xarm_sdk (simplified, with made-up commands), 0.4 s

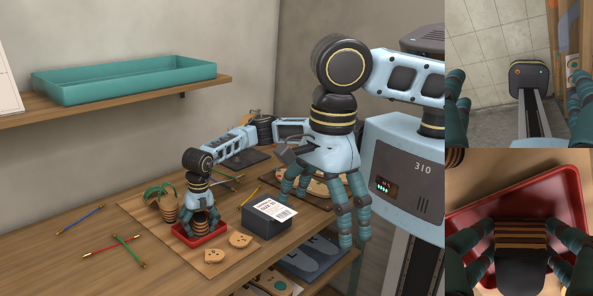R 466 -391 27, 0 0 -100, -99 15 0, 53, tips 19 -33 131, 19 36 131, -19 33 131, -19 -32 131. L 503 109 375, 0 0 -100, 0 -100 0, 112, tips 19 66 131, 19 -66 131, -19 -66 131, -19 66 131. Base. Camera 859 436 675, -46 -80 -39, -87 50 0
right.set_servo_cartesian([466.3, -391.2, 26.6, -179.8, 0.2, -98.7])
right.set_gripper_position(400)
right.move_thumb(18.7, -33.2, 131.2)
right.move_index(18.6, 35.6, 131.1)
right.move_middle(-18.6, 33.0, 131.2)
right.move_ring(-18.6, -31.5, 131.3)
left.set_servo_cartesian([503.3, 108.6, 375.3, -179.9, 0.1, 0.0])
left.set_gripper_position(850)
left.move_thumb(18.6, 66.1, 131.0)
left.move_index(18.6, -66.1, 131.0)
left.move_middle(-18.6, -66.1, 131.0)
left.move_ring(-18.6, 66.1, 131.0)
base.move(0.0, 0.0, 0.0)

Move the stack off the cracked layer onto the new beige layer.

right.set_servo_cartesian([466.3, -392.1, 44.1, -179.9, 0.2, -98.7])
right.set_gripper_position(268)
right.move_thumb(18.7, -22.2, 129.4)
right.move_index(18.6, 19.7, 128.2)
right.move_middle(-18.6, 16.8, 128.1)
right.move_ring(-18.6, -16.8, 128.3)
left.set_servo_cartesian([503.6, 108.3, 375.2, -180.0, 0.1, 0.0])
